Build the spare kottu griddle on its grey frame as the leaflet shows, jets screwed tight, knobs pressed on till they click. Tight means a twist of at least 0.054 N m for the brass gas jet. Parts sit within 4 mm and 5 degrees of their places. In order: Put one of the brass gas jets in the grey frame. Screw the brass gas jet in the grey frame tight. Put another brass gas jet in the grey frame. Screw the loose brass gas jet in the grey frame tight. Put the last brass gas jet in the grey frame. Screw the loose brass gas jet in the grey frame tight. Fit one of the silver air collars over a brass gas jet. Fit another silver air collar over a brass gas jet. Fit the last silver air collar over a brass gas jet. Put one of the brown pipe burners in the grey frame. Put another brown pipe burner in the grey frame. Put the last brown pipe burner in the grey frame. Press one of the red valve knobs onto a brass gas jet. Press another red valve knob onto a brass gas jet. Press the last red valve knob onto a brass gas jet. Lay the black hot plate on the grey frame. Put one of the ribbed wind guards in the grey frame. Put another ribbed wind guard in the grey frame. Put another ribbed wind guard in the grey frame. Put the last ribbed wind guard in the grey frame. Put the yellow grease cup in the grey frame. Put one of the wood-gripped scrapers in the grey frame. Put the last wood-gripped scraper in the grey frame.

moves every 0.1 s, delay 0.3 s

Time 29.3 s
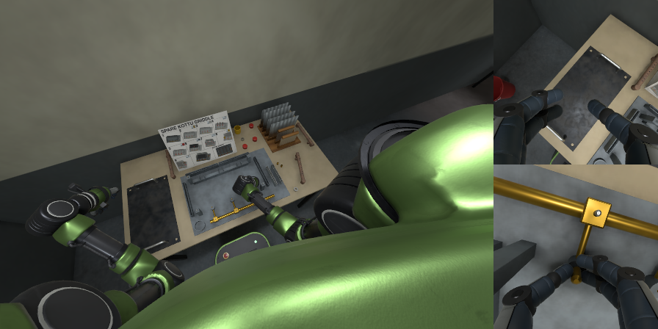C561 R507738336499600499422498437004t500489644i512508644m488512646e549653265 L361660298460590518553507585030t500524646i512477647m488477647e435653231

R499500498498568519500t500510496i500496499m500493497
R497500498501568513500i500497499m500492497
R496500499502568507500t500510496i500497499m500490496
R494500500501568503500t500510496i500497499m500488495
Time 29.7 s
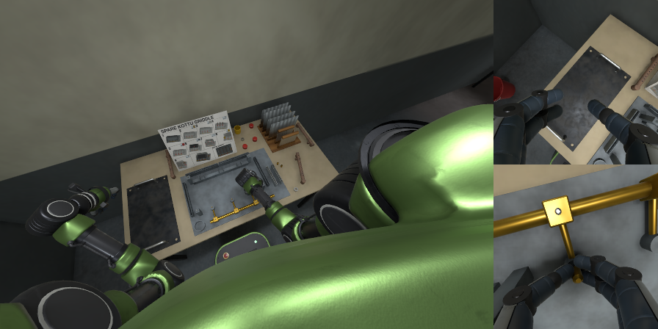C561 R507738335479598500402479495002t500490644i512505644m488512646e548653266 L361660297460590518553507585030t500524646i512477647m488477647e435653231

R494500501500568501500t500511496i500497499m500487495
R495499502500569501500i500497499m500486494
R495499503501569501500t500511495
R496500504501568501500
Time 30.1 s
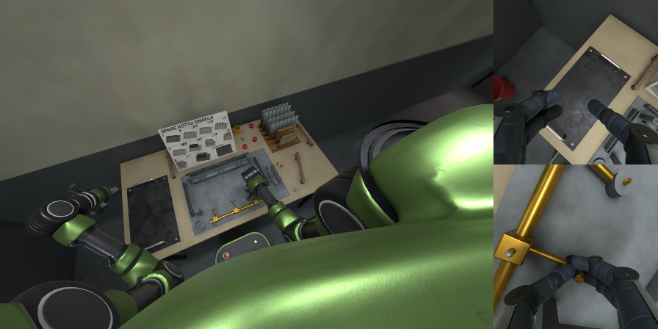C561 R505738336479596520430471565000t500491643i512502643m488513646e547653266 L361660298460590518553507585030t500524646i512477647m488477647e435653231

R497500505501568501500
R498499505499568501500
R500499506495569503500
R502499507491569508500
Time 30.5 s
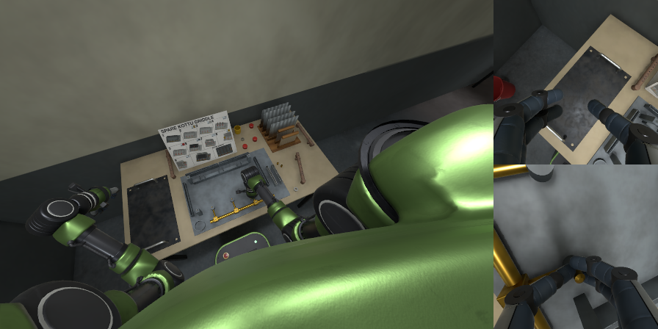C561 R505738336500596530497470595000t500492643i512501643m488512646e547653267 L361660298460590518553506585030t500524646i512477647m488477647e435653231

R504499506488568514500
R506498505489568519500
R507498503493568518500
R507498502497569514500
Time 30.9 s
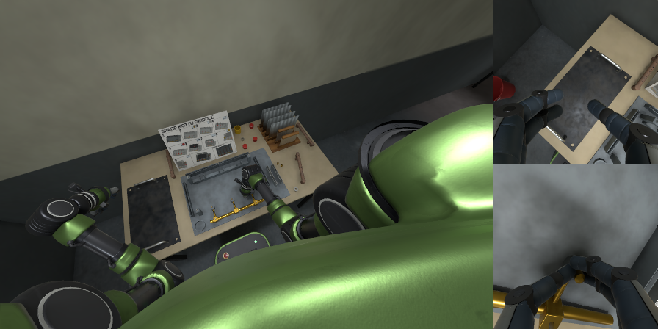C561 R505738338515598516568478570000t500492643i512501643m488512646e547653268 L361660298460590518553506585030t500524646i512477647m488477647e436653231

R506499500500568507500
R505499499501566503500
R504499498501561501500
R503499497501555501500
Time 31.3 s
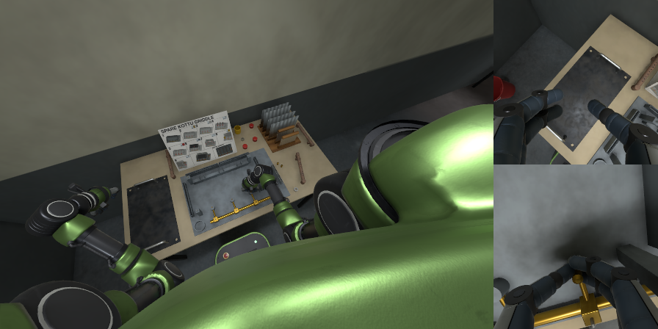C561 R506738338502600500600498500000t500490644i512501642m488511646e549653260 L361660297460590518553507585030t500524646i512477647m488477647e436653230

R502499497502544501500t500507497m500493497
R502499498502527501500t500501500i500499500m500499500
Rt500499500i500502500m500501500
Rt500497500i500503500m500502500
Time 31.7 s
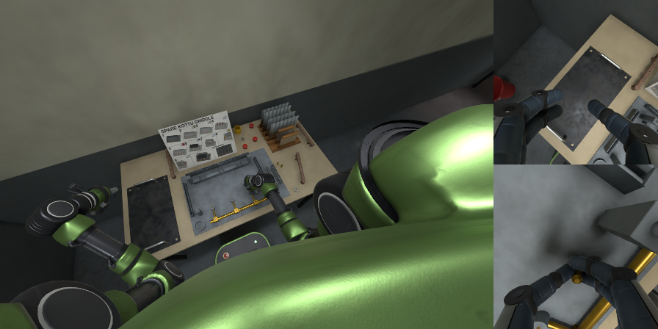C561 R507738338501600499577498436000t500490644i512501642m488511645e553652253 L361660297460590518553506585030t500524646i512477647m488477647e436653231

R500499499i500504500m500502500
Rm500502500
Rm500501500
Rm500499500
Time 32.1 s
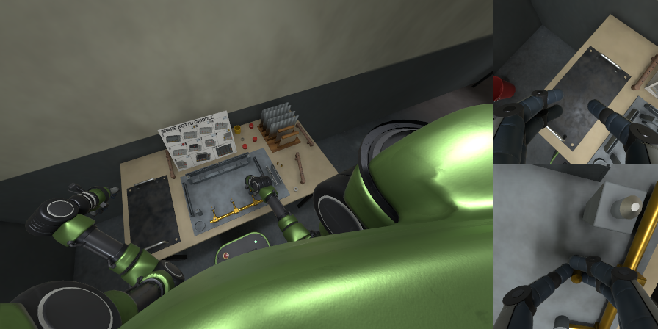C561 R507738338501600500565500424003t500487644i512502642m488513646e554652252 L361660298460590518553506585030t500524646i512477647m488477647e435653231

hold
hold
R501500499499485500500
R500500500499470501500
R499500501500456501500
